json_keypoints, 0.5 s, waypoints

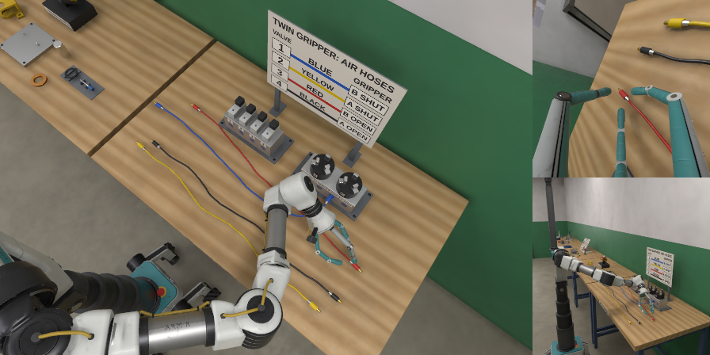R 619 -540 934, -3 -79 -62, 3 62 -79, 44, tips 0 -29 199, 24 14 199, -25 14 200. Camera 319 -464 1998, 29 25 -92, 67 -74 1
{"arm": {"points": [623.3, -445.4, 1007.7, 618.5, -559.5, 959.0, 620.5, -520.2, 908.7], "thumb": [0.0, -28.5, 199.3], "index": [24.4, 14.0, 199.5], "middle": [-24.6, 14.0, 199.7]}}

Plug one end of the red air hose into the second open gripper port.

{"arm": {"points": [622.1, -455.7, 1002.9, 614.1, -569.6, 954.1, 617.2, -530.7, 904.1], "thumb": [0.0, -28.6, 199.3], "index": [24.4, 14.1, 199.5], "middle": [-24.6, 14.1, 199.6]}}
